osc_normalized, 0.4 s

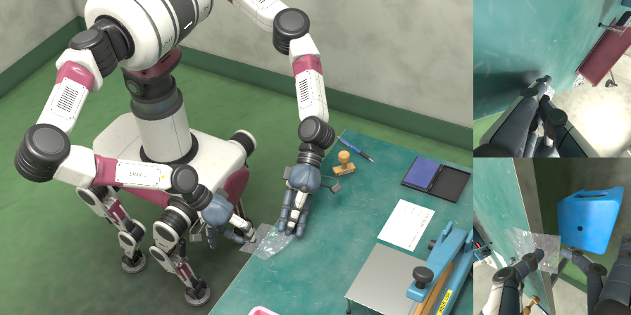R 557 -322 3, 56 18 -81, -82 0 -57, 26, tips 0 -22 145, 23 102 129, 0 21 146, -23 102 129. L 660 -257 45, 15 -84 -53, 50 -39 77, 0, tips 0 -22 142, 23 -10 156, 0 -32 158, -23 -9 156. Camera 1226 -1113 1268, -46 56 -69, 83 54 -12

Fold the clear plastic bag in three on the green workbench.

[0.000, 0.000, 0.000, 0.000, 0.000, 0.000, 0.59, 0.000, 0.000, 0.000, 0.000, 0.000, 0.000, 0.000, 0.000, 0.000, 0.000, 0.000, 0.000, -0.044, 0.001, 0.001, 0.000, 0.000, 0.000, 1.00, 0.000, 0.009, 0.004, 0.000, 0.000, 0.000, 0.000, 0.041, -0.012, 0.000, 0.000, 0.000]
